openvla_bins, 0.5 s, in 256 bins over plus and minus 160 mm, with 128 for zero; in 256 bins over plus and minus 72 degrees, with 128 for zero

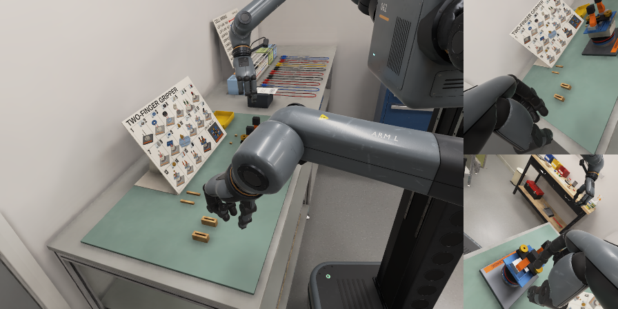R 66 -200 1014, 10 84 53, 2 54 -84, 15, tips 17 24 123, 25 68 125, 6 43 75, -13 40 66. L 8 119 558, 9 82 56, 64 38 -67, 19, tips 16 -29 123, 25 -65 125, 6 -65 124, -13 -40 67. Base. Camera 660, -9 -83 -55

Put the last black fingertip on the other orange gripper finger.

123 105 168 135 181 163 43 128 128 128 128 128 128 128 128 128 128 128 128 128 128 128 128 128 128 52 128 128 128 128 128 128 128 128 128 128 128 128 128 128 128
